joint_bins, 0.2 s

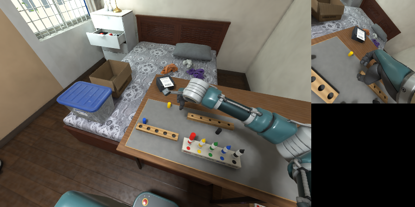R joints 74 30 -81 106 44 -76 62, 560 22 969, 1 0 -100, 97 25 1, 33, tips 15 23 124, 24 71 125, 7 71 125, -10 39 65, -21 39 58. Torso joints 727. Base. Camera 128 21 1446, 63 20 -75, 31 -95 0

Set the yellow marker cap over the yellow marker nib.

122 107 126 91 121 137 127 88 128 128 128 128 128 128 128 128 128 128 129 129 128 128 129 128 128 128 128
